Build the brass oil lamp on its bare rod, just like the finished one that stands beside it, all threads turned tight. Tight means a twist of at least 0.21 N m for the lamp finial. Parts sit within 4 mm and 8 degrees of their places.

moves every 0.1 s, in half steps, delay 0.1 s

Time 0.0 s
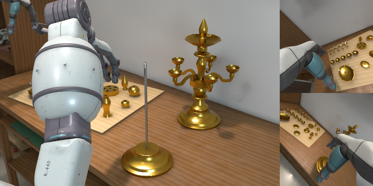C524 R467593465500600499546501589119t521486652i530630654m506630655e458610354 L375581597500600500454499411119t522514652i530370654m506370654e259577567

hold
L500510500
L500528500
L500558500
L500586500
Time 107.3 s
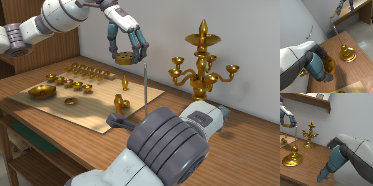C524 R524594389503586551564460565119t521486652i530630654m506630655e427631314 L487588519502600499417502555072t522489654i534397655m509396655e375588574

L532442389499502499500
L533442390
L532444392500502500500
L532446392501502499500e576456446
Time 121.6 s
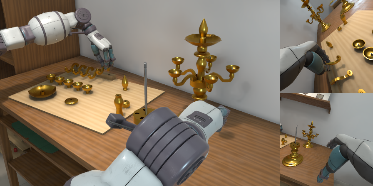C524 R524594389503586551564459565119t521486652i530630654m506630655e427631314 L453639637510599510418503557003t522455653i533431654m509432655e341593584

hold
hold
L500486497
L500474489
L505468465499498501500t501486495
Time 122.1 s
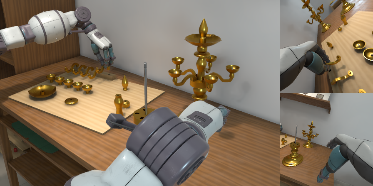C524 R524594389503586551564459565119t521486652i530630654m506630655e426631314 L453637637510599509418503557003t522455653i533431654m509432655e341593584

L509476434e466504505
L513476407
L514476390
L515474380
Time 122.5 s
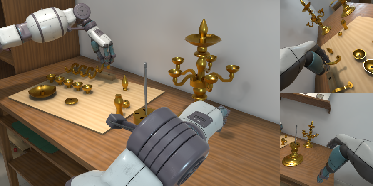C524 R524594389503586551564459565119t521486652i530630654m506630655e427631314 L455632626509599509418502557003t522455653i533431654m509432655e335593585

L517474379497498500500
L518474380
L518476380e487506498
L517476382e493504498
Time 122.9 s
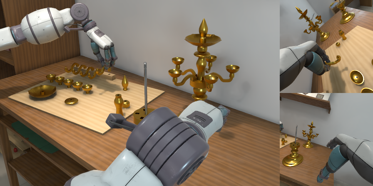C524 R524594389503586551564459565119t521486652i530630654m506630655e427631314 L458627602509599509417502556003t522455653i533431654m509432655e330596585

L515474380497498500500e502504496
L515474380e510510493
L517474379e519510493
L518476380497500500500e526512492
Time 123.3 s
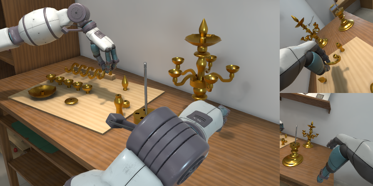C524 R524594389503586551564459565119t521486652i530630654m506630655e426631314 L462621578509599509416503555003t522455653i533431654m509432655e330597584

L518472380t500487496m500507496e533510491
L517474382497498500500e538510491
L517476382
L517474382
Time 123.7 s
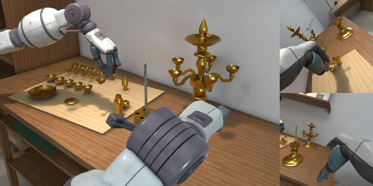C524 R524594389503586551564459565119t521486652i530630654m506630655e427631314 L465617554509599508416503554003t522455653i533431654m509432654e336599582

L518472380
L517474382499498501500
L517474382
L517474382
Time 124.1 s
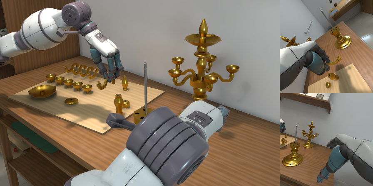C524 R524594389503586551564459565119t521486652i530630654m506630655e427631314 L469612530508599508415503553003t522455653i533431654m510432654e347602579

L518474380497500500500
L518474380
L518474380497498500500
L520474382
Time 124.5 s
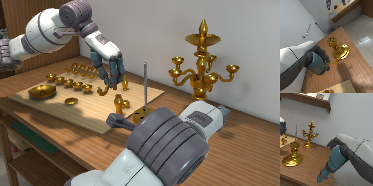C524 R524594389503586551564460565119t521486652i530630654m506630655e427631314 L473607506508599507415503553003t522455653i533431654m510432654e363604572

L522476382
L525474382
L529476383500498500500
L536478388e588484435
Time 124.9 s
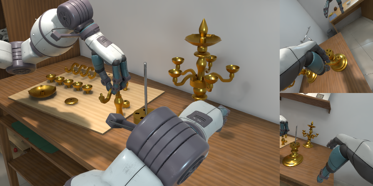C524 R524594389503586551564460565119t521486652i530630654m506630655e427631314 L477602482508599507414503552003t522455653i533431654m510432654e381603562

L543482395e583482434
L555488419499498499500e571484441
L561500445
L556516474
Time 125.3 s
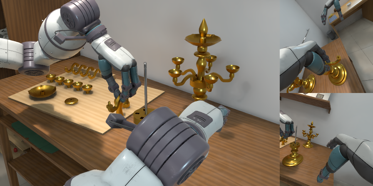C524 R524594389503586551564460565119t521486652i530630654m506630655e427631314 L486598462507599507414503550003t522455653i533431654m510432654e398600549

L541532494
L524540508
L512536513
L504522510
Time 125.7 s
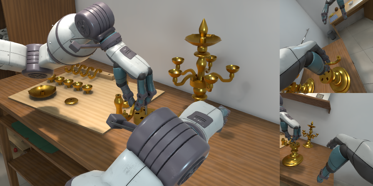C524 R524594389503586551564459565119t521486652i530630654m506630655e427631314 L495603459507600507413503550003t522455653i533431654m510432654e402601544

L503510506
L501502501i499506498
hold
hold
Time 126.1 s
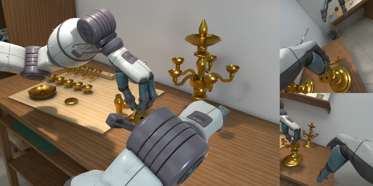C524 R524594389503586551564459565119t521486652i530630654m506630655e427631314 L496607460508599507413503550003t522455653i533431654m510432654e400603545

hold
L501504501498500504500
L501508501496500507500
L503508500
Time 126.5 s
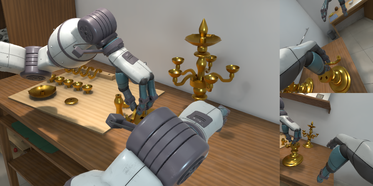C524 R524594389503586551564459565119t521486652i530630654m506630655e427631314 L496607460506600506413502550003t522455653i533431654m510432654e400603545

hold
L500502500
hold
L500506500
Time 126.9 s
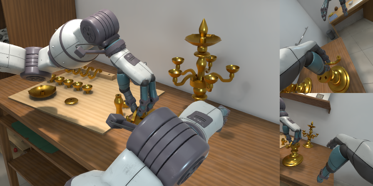C524 R524594389503586551564459565119t521486652i530630654m506630655e427631314 L496608460505600505413502550003t522455653i533431654m510432654e400604544

L500508500
L500508500
L500506500
L501506501
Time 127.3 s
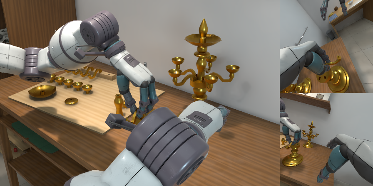C524 R524594389503586551564459565119t521486652i530630654m506630655e427631314 L496609460505600505413502550003t522455653i533431654m510432654e400604544

hold
hold
hold
L500504500
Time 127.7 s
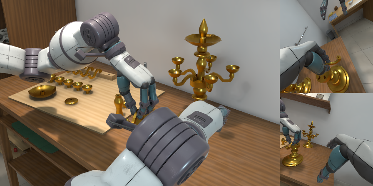C524 R524594389503586551564459565119t521486652i530630654m506630655e427631314 L496610460505600505413502550003t522455653i533431654m510432654e399605544

L499510501
L499516501500502500500
L499516501
hold
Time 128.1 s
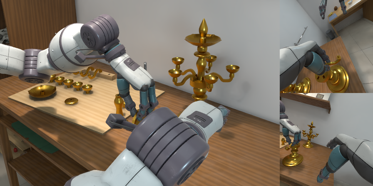C524 R524594389503586551564459565119t521486652i530630654m506630655e427631314 L496612460505600505414502551003t522455653i533431654m510432654e399606544

Lt500490497i499505498m499505498
L500502500t500497499i500502499m500502499
Lt500501500i500499500m500499500
hold
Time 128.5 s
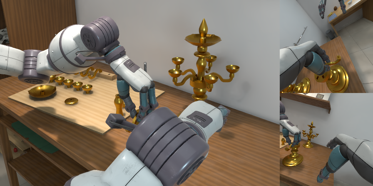C524 R524594389503586551564459565119t521486652i530630654m506630655e427631314 L496613460505600505414502551004t522456653i534431654m510431654e398606544

Lt500501500i500499500m500499500
Lt500501500i500499500m500499500
Lt500503500i500497500m500497500
Lt500507500i500493500m500491500
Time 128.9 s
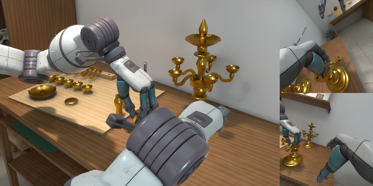C524 R524594389503586551564459565119t521486652i530630654m506630655e427631314 L496613460505600505414502551008t522457653i534429655m510430654e398606544

Li500493500
Lt500504500i500494500
hold
Li500499500m499499500
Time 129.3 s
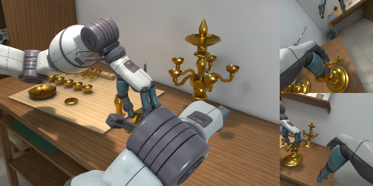C524 R524594389503586551564459565119t521486652i530630654m506630655e427631314 L496613460505600505414502551022t522463653i534421654m510421654e398606544

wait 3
L499484499
L494466497t500502500i500498500m500498500
L477454502500492500500
L456456515499482501500
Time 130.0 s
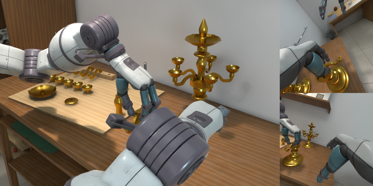C524 R524594389503586551564459565119t521486652i530630654m506630655e427631314 L496610460505600505414502551023t522464653i534421654m509420654e399605544

L429460535499470501500
L407468556497460500500
L401478578497450500500e434508558
L406490598497444500500e424508562
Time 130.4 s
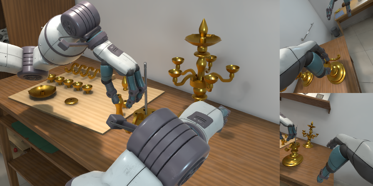C524 R524594389503586551564459565119t521486652i530630654m506630655e427631314 L483602466504600504406503534026t522466653i534419654m509419654e394605550

L420500616497444500500
L431512624497444500500
L442516630499444499500
L448518633500444497500
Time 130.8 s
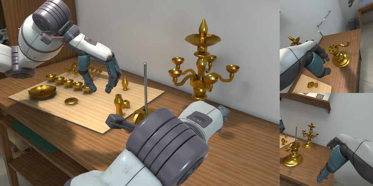C524 R524594389503586551564459565119t521486652i530630654m506630655e426631314 L466601487504600503400505496026t522466653i534419654m509419654e376608562

L453522636500446497500e404500547
L456524636500448497500e404498545
L457524638500448497500e406496538
L459524636500446497500e410498531
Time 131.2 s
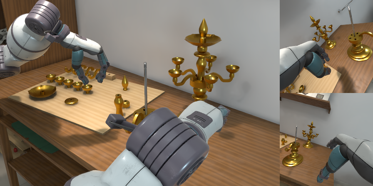C524 R524594389503586551564459565119t521486652i530630654m506630655e426631314 L456605514506600503409507460026t522466653i534419654m509419654e357609572

L459524636500446497500e412494526
L459526636500448497500e416494522
L459526636500448497500e422494520
L460526638500446497500e429494515
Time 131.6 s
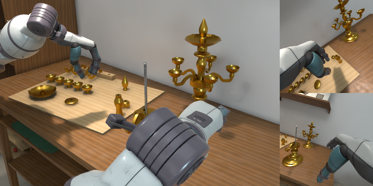C524 R524594389503586551564459565119t521486652i530630654m506630655e426631314 L447610541507600504429508430026t522466653i534419654m509419654e338608577

L459526636500446497500e435492513
L459524636500446494500e440490510
L459526636502448496500e447492509
L460526638500448497500e456492506
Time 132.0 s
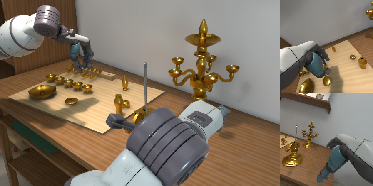C524 R524594389503586551564459565119t521486652i530630654m506630655e426631314 L439614567508599506460509409026t522466653i534419654m509419654e325607580

L460526638500448497500e465494503
L459524639500446494500e472494502
L459526636502446496500e480498502
L459524636500446497500e490498501
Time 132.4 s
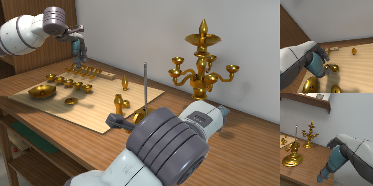C524 R524594389503586551564459565119t521486652i530630654m506630655e426631314 L430619595509599508495508400026t522466653i534419654m509419654e317605581

L460524638500448497500e500498500
L460526638499448496500e506498500
L457526638502446496500e516500502
L457526638502446496500e524498502
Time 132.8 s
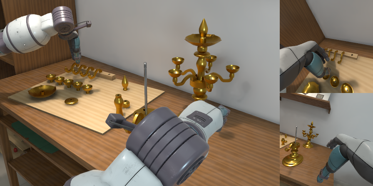C524 R524594389503586551564459565119t521486652i530630654m506630655e426631314 L422624622509599510531507405026t522466653i534419654m509419654e316605581

L460524638502448496500e535496502
L462524636500448497500e545492501
L462526631500450497500e555490503
L463528621502452496500e558488503
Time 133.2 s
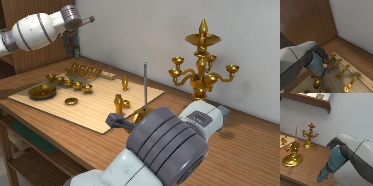C524 R524594389503586551564459565119t521486652i530630654m506630655e427631314 L414628649508599512563504422026t522466653i534419654m509419654e323604581

L473542593503464497500e548494498
L482554562501476499500
L491556528
L497548511503496500500
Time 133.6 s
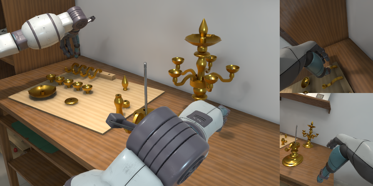C524 R524594389503586551564459565119t521486652i530630654m506630655e427631314 L408636668506599512581502441026t522466653i534419654m509419654e332602581

L500528500
L500512500
hold
hold
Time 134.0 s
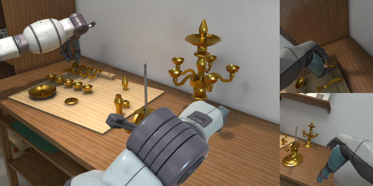C524 R524594389503586551564459565119t521486652i530630654m506630655e426631314 L407642669506599514582503442026t522466653i534419654m509419654e333604580

hold
L504514499t500497500i500503500m500503500
L507524499i500501500m500501500
L507532499t500499500
L503524500501500501500t500499500i500501500m500501500
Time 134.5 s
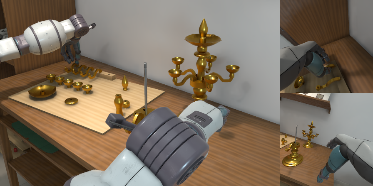C524 R524594389503586551564459565119t521486652i530630654m506630655e426631314 L408644669506599514582503442023t522464653i534421654m509420654e334605580

L500516500t500494498i500504499m500503499
Lt500499500i500501500m500501500
L500500500t500498500i500501500m500501500
Lt500495499i499502499m500502499
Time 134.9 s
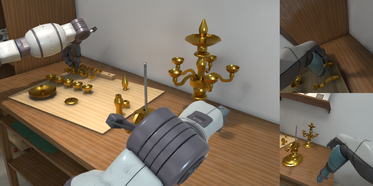C524 R524594389503586551564459565119t521486652i530630654m506630655e426631314 L408648669505599514582504443017t522460652i534423654m509422654e334607579

Lt500500501i500502500m500502500
Lt500498501i500503501m500504501
Lt500499501
Lt500496500i500504500m500504500
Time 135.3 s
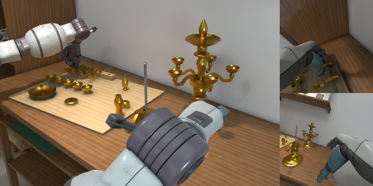C524 R524594389503586551564459565119t521486652i530630654m506630655e426631314 L408648669505599514582504442015t522460653i534424654m509424654e334607579

Lt500495500i500506500m500505500
Lt500495500i500506500m500505500
Lt500496500i500506500m500505500
Lt500498499i500502499m500501499
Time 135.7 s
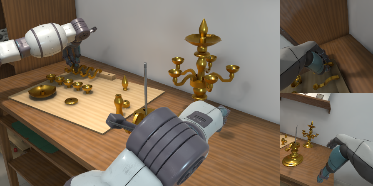C524 R524594389503586551564459565119t521486652i530630654m506630655e426631314 L408648669505599514582504442006t522455654i534429655m509429655e334607579

Lt500492497i499504498m500503498
Lt501486495i499506497m500505497
Lt501484495i498507497m500506497
hold
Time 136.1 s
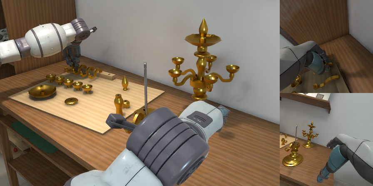C524 R524594389503586551564459565119t521486652i530630654m506630655e426631314 L408648669505599514582504442004t522454653i534431655m509430654e334607579

Li498508497m499506497
L500498500
L500492500
L500482500
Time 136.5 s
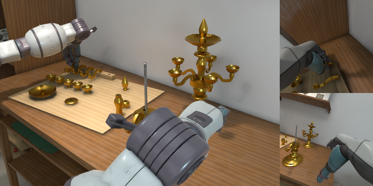C524 R524594389503586551564459565119t521486652i530630654m506630655e426631314 L408648669505599514582504443003t522454653i533430654m509430654e334607579

L500466500
L500456500
L500458500
L500466500
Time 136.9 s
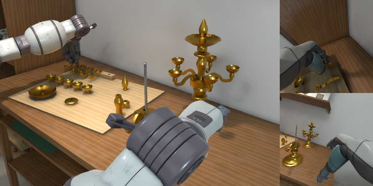C524 R524594389503586551564459565119t521486652i530630654m506630655e426631314 L408642669505599514582504442003t521454653i533431654m509430654e334605580

L500480500e498488507
hold
hold
hold
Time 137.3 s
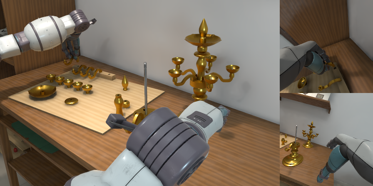C524 R524594389503586551564459565119t521486652i530630654m506630655e426631314 L408638669505599514582504443003t521454653i533431654m509430654e334603581

hold
L501486499
L504474493500504500500
L516468473500514500500
L529474450499528501500
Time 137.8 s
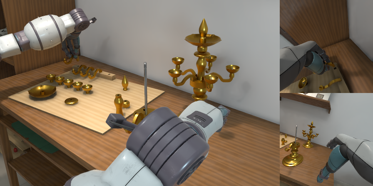C524 R524594389503586551564459565119t521486652i530630654m506630655e427631314 L409635669505599514581504442003t521454653i533431654m509430654e334602581

L545474426499542501500
L556472411499552501500e460504502
L562472399499556501500e459502503
L563474395500558500500e463502502
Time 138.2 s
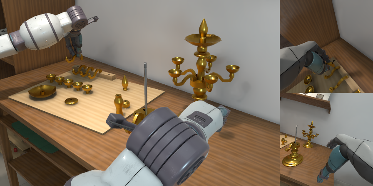C524 R524594389503586551564459565119t521486652i530630654m506630655e426631314 L417630656508599512563505423003t521454653i533431654m509430654e328604581

L562476394499560499500e469504499
L560476392497560500500e475500499
L560478392499560501500e482500501
L560480392500560500500e487500501
